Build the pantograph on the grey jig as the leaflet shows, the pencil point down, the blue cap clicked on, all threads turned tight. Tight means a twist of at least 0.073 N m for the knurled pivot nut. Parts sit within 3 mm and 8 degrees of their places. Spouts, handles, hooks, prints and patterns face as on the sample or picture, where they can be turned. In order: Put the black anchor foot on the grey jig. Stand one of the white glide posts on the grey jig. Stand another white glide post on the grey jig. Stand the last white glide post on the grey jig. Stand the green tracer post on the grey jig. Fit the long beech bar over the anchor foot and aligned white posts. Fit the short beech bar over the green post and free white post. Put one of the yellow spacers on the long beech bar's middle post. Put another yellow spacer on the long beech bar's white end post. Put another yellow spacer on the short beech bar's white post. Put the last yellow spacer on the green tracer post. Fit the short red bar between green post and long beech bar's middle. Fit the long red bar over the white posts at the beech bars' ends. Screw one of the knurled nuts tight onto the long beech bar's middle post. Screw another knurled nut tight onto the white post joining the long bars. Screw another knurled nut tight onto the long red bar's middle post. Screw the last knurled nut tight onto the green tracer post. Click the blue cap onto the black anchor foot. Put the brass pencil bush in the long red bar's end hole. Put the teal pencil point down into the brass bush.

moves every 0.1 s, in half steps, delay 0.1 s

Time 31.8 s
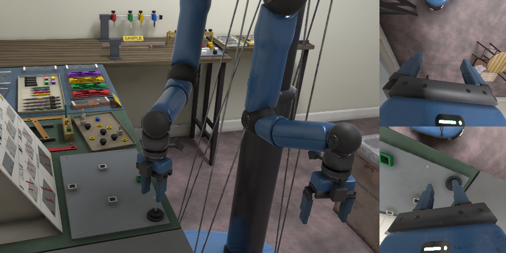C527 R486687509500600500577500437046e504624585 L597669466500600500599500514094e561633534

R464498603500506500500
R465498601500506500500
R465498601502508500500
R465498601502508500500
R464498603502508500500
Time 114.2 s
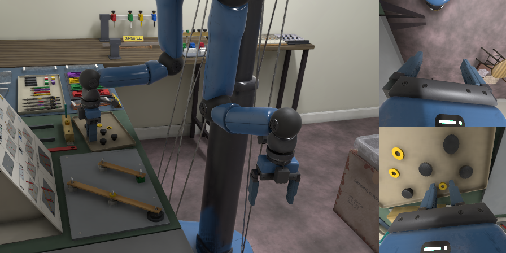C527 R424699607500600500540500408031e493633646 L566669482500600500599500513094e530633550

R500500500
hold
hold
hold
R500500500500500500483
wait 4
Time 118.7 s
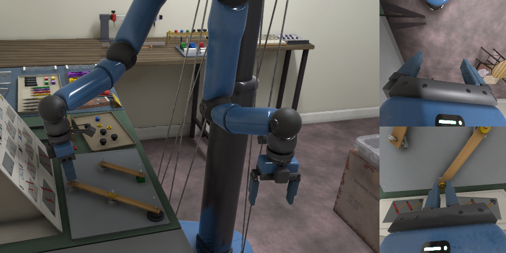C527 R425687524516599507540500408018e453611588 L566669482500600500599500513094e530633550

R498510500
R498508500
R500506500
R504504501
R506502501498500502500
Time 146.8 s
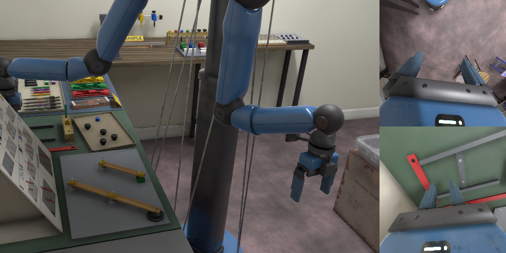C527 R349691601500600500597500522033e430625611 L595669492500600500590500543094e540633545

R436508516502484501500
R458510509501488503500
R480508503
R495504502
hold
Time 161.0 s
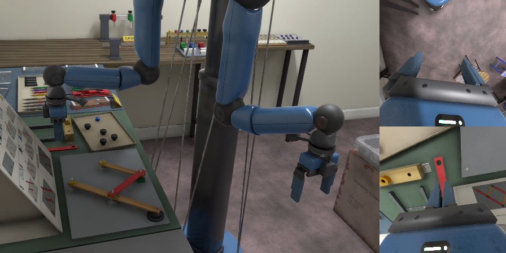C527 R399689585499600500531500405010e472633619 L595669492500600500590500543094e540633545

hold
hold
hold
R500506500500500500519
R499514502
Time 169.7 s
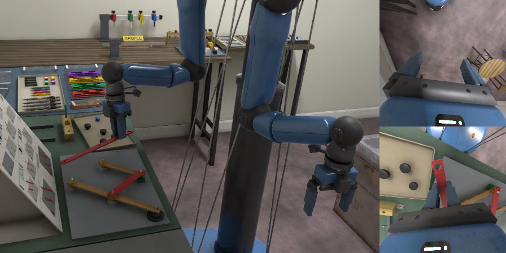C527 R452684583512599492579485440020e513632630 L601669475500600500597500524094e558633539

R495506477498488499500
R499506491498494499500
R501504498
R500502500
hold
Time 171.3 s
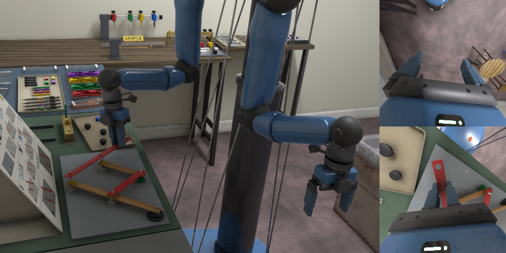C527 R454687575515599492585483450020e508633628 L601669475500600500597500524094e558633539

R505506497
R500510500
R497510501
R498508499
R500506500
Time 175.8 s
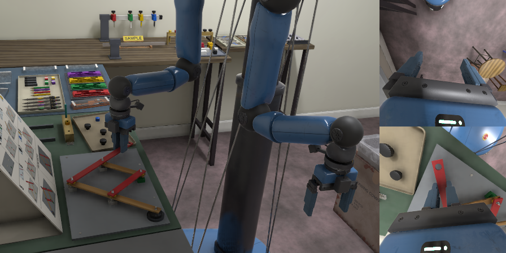C527 R455691575501600501586500450020e509633632 L601669475500600500597500524094e558633539

R501488503503500497500
R499488502503500497500
R500494500496500492500
R500498500490500484500
R497500501489500482500
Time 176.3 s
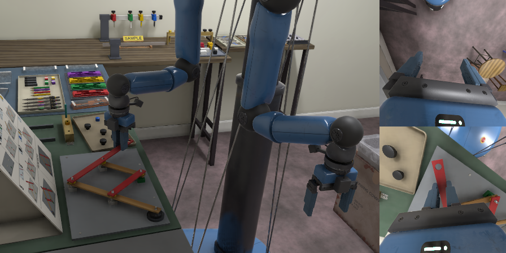C527 R455689575505600502586497450020e509633630 L601669475500600500597500524094e558633539

R497502501489500482500
R499504502494500487500
R500506500
R503504499
R506504500502500501500
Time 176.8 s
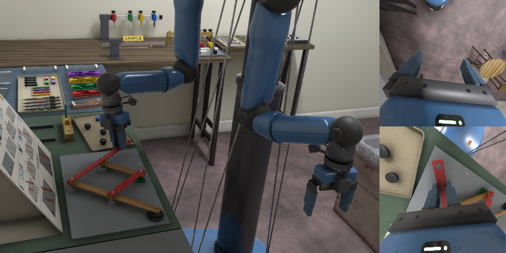C527 R454690575517598494585482451020e507633628 L601669475500600500597500524094e558633539

R504504499503500503500
R502504501508500509500
R499504502512498516500
R499504502514498521500
R499504502512500516500
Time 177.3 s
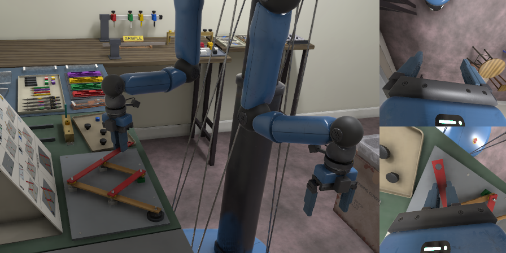C527 R455691575509600499586491450020e509633630 L601669475500600500597500524094e558633539

hold
hold
hold
R500498500
R500494500503500499500
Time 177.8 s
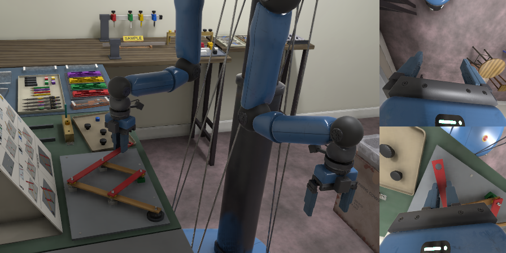C527 R455691575502600503586500450020e509633631 L601669475500600500597500524094e558633539

R498490499503500497500
R499490497
R499490497504500501500
R499494497507500511500
R501500498509500518500
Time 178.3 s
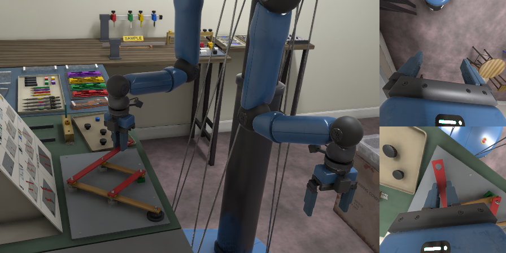C527 R455689575503600506586501450020e508633630 L601669475500600500597500524094e558633539

R503502499511500518500
R503500499510500516500
R500504500
R499506502501500503500
R497506503
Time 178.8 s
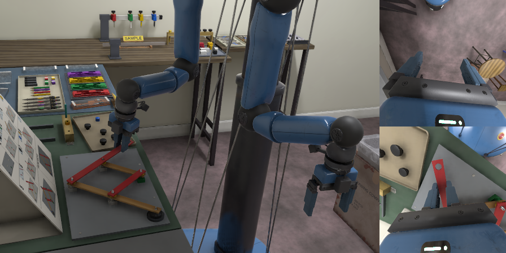C527 R455689574489598513585516450020e507633632 L601669475500600500597500524094e558633539

R497504503501500498500
R497504501498500493500
R500504500494500486500
R502504501490500478500
R502504501490500478500
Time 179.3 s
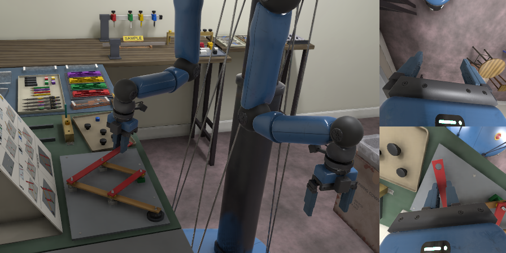C527 R454690575493599510586511450020e508633631 L601669475500600500597500524094e558633539

R500504500494500487500
hold
hold
hold
R500496500503500499500
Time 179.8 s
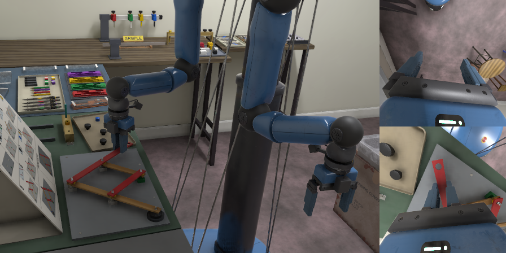C527 R454691575503600504587499450020e508633630 L601669475500600500597500524094e558633539

R501492503503500497500
R499490502
R499490502503498499500
R499492502500498494500
R499498502494500486500
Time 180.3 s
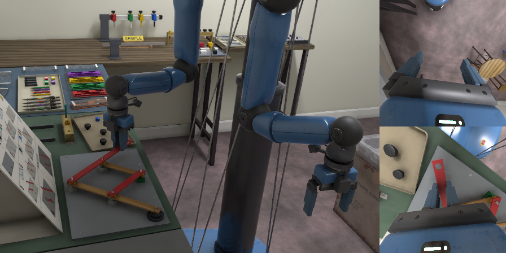C527 R454689575505600506587498451020e507633629 L601669475500600500597500524094e558633539

R499500502489500482500
R498500499487500481500
R498502499492500487500
R500506500
R502506501
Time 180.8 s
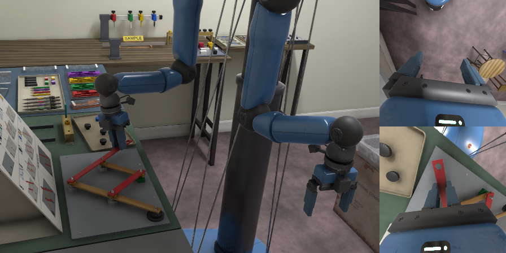C527 R454689575519598497586482451020e505633626 L601669475500600500597500524094e558633539

R506504500
R504504499504500501500
R502504501506498506500
R500504500512498516500
R500504500514500521500
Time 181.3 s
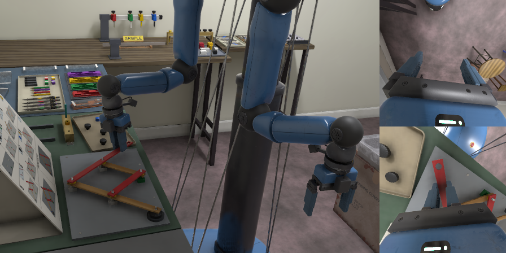C527 R455691575515599500586487451020e506633627 L601669475500600500597500524094e558633539

R499504502512500516500
R499502502
hold
hold
R500500500
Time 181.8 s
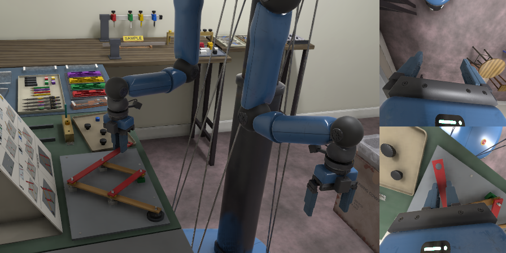C527 R454691575504600506587499450020e507633629 L601669475500600500597500524094e558633539

R500496500
R502492501504502499500
R503488499504504499500
R503490499
R501494498506502506500
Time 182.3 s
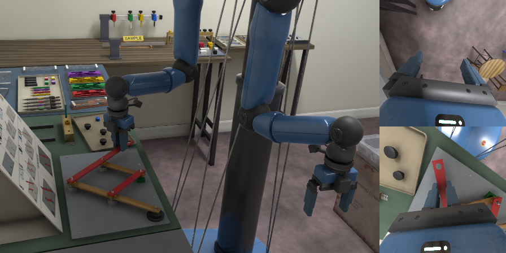C527 R455689575505600508586500449020e506633629 L601669475500600500597500524094e558633539

R501498498510500516500
R503502499510500520500
R502502501509500518500
R500504500505500510500
R500506500
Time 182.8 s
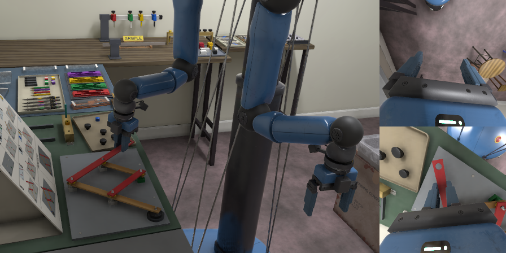C527 R455689575492598516585516449020e506633630 L601669475500600500597500524094e558633539

R497504503
R496504505
R497504501500500494500
R500504500495502488500
R502504501490502480500
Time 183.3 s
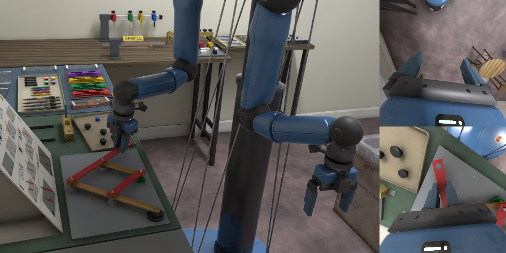C527 R455690575494599514585513449020e507633630 L601669475500600500597500524094e558633539

R502504501488500477500
R500502500494500486500
hold
hold
R500502500501500498516
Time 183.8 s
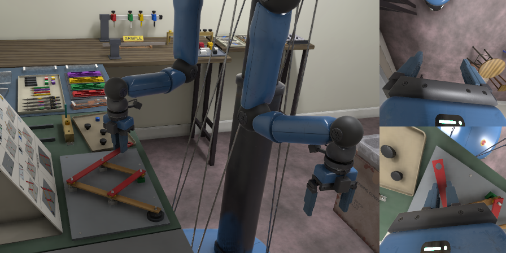C527 R455691575505600507586499449020e506633629 L601669475500600500597500524094e558633539

hold
hold
hold
hold
R499492502
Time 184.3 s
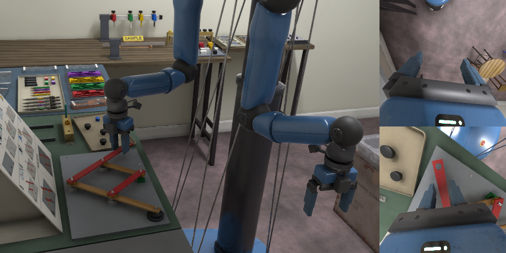C527 R455691575506600507586498449036e506633628 L601669475500600500597500524094e558633539

R499480504
R496476507500496500500
R489474513499486502500
R486478519499476502500
R483486520499468502500
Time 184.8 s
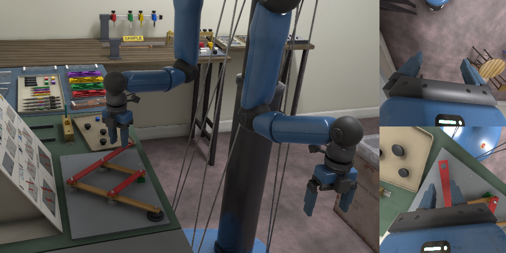C527 R453686577505600507590499456036e507633629 L601669475500600500597500524094e558633539

R481492521497464501500
R479496525497464501500
R479498527497464501500
R479500527497464501500
R477504526496464501500
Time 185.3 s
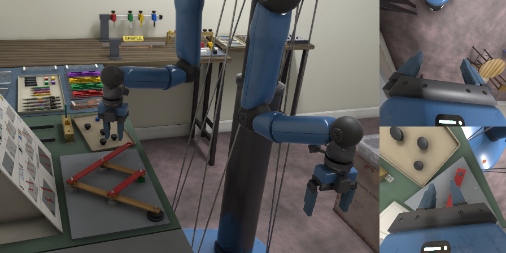C527 R447684584502600506599499488036e509633629 L601669475500600500597500524094e558633539

R478506524496464501500
R479506527497464501500
R476508528497462501500
R476510530498462499500
R475512532498464499500
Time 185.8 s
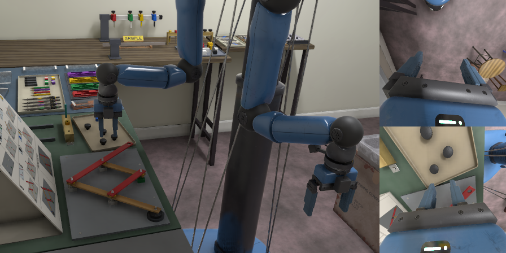C527 R441686591500600502597500524036e511633629 L601669475500600500597500524094e558633539

R476514528498464499500
R483512522498466499500
R487508515498472499500
R493506508497480501500
R497506503499488502500
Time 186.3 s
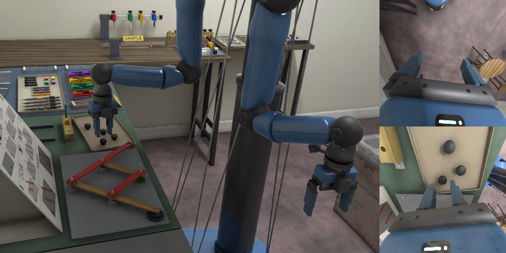C527 R436689597500600500585500552036e510633627 L601669475500600500597500524094e558633539

R499506502
hold
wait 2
R500500500
hold
R500504500
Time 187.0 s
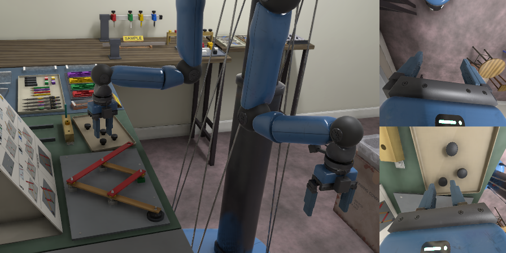C527 R436690598500600500583500555036e510633627 L601669475500600500597500524094e558633539

R499510502
R499518502
R500526500
R500526500
R500520500
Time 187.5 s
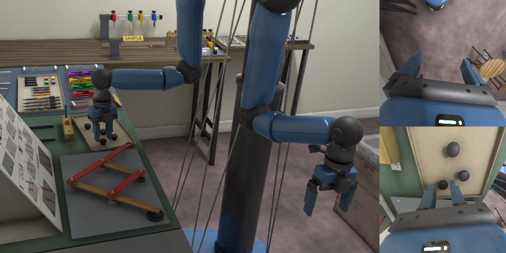C527 R436695598500600500583500555036e510633627 L601669475500600500597500524094e558633539

R500510500
R500502500
hold
R500500500
R500500500501500498483
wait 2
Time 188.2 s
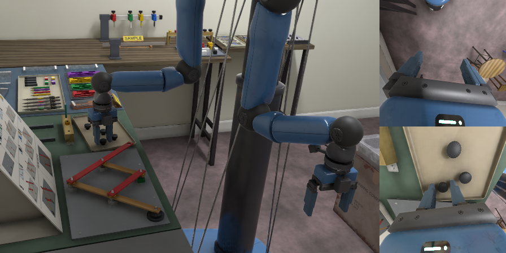C527 R436697598500600500583500555036e510633627 L601669475500600500597500524094e558633539

hold
hold
hold
hold
R501494498500500500493
R502484494500500500504
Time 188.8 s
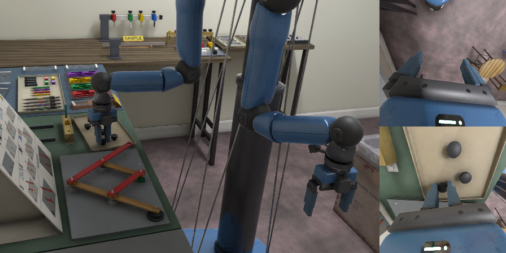C527 R436697598500600500583499555024e510633626 L601669475500600500597500524094e558633539

R507472479500494500500
R512464456499486502500
R520464431498482499500
R526470414499478497500
R529476404500476500500
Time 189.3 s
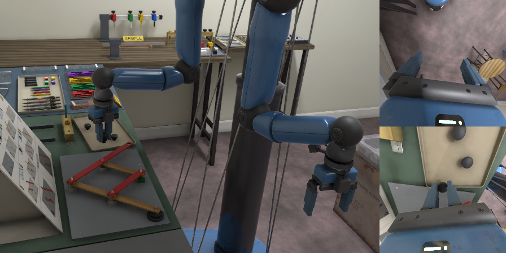C527 R438690588500600500578500562024e508633627 L601669475500600500597500524094e558633539

R530480400498476499500
R530486400498474499500
R528490400498474499500
R528492400499474497500
R530492400498474499500
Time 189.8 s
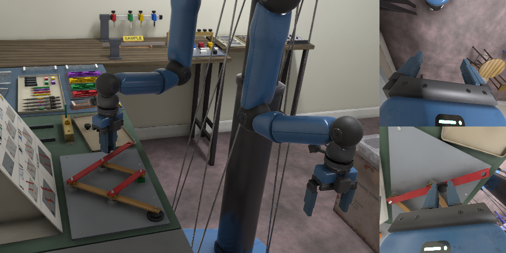C527 R447685561500600500561500579024e499633621 L601669475500600500597500524094e558633539

R530492398500476500500
R530494398500476500500
R528494400498474499500
R528494400498474499500
R529492404498476499500
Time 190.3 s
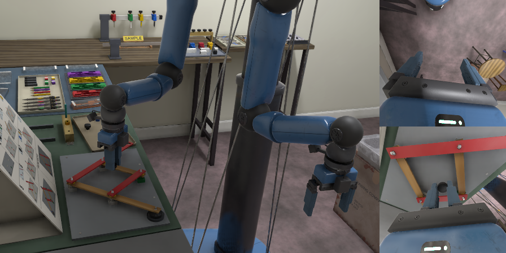C527 R455683533500600500540500592024e491631604 L601669475500600500597500524094e558633539

R527494410498478499500
R521500429500482500500
R516506450500486500500
R509508473498492499500
R501506490
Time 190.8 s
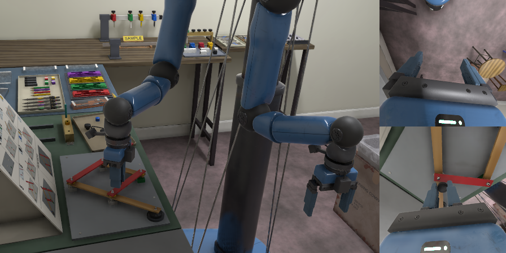C527 R461683511500600501521499598024e488624586 L601669475500600500597500524094e558633539

R501504498
R500500500500500500500
hold
hold
hold
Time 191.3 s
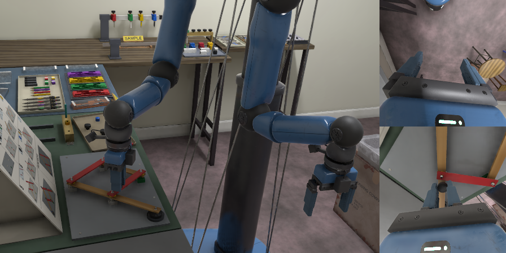C527 R462684510500600500520500598024e488624585 L601669475500600500597500524094e558633539

hold
hold
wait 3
R491498503
R484500505
R480500504
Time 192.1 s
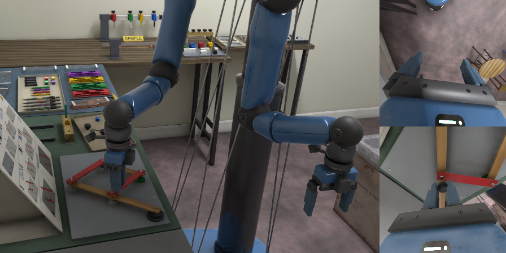C527 R461684510500600500520500598024e488624585 L601669475500600500597500524094e558633539

R482500505
R489504503
R497508501
R500508500
R502508501
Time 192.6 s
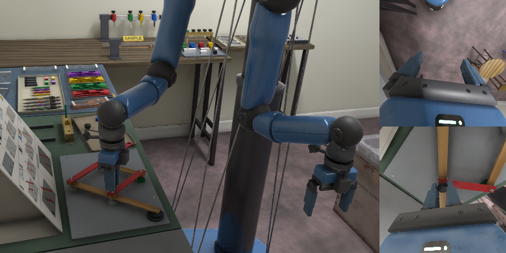C527 R457685511500600500520500598024e487624585 L601669475500600500597500524094e558633539

hold
hold
hold
R500500500500542500500
R500500500500586500500
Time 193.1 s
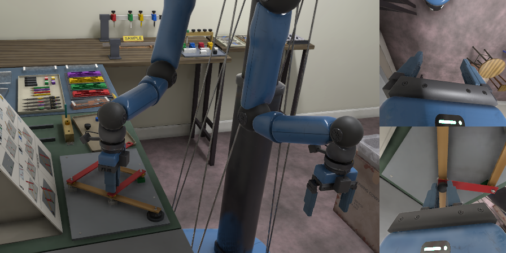C527 R457686511500600500520500598024e487624585 L601669475500600500597500524094e558633539

R500498500500600500500
R499498502500600500500
R499500502500600500500
R499500502500600500500
R500500500502602501500
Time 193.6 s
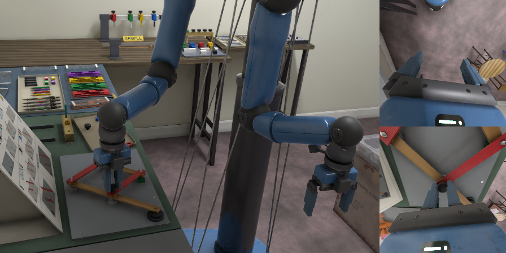C527 R457686511500600500589500545024e487624586 L601669475500600500597500524094e558633539

R500500500502602501500
R499498502500600500500
R499498502500600500500
R499500502500602500500
R499500502500602500500
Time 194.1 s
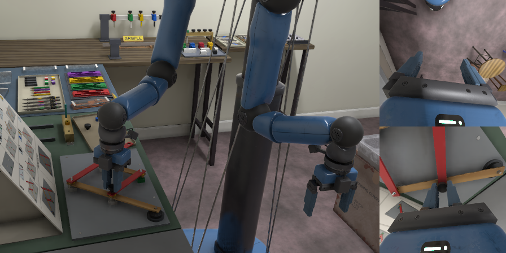C527 R457686511500600500587500451024e487624585 L601669475500600500597500524094e558633539

R499500502500600500500
R500500500502600501500
R500500500502602501500
R499498502500602500500
R499498502500600500500
